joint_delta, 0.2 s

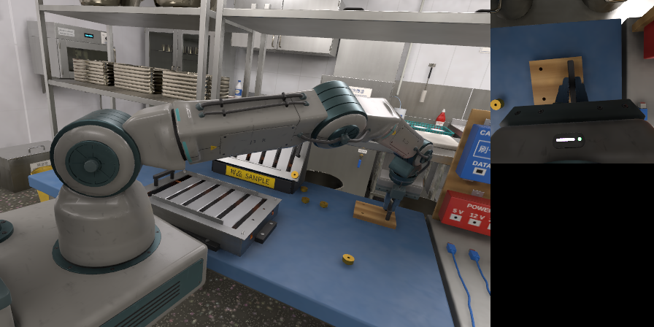R joints 43 74 37 44 -23 50 -35, 756 -345 868, 40 8 -91, 19 -98 0, 11. Torso joints 529. Base. Camera -151 -400 1221, 79 53 -32, 58 -80 11

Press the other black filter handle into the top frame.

R501493500502502505501489 B500500500
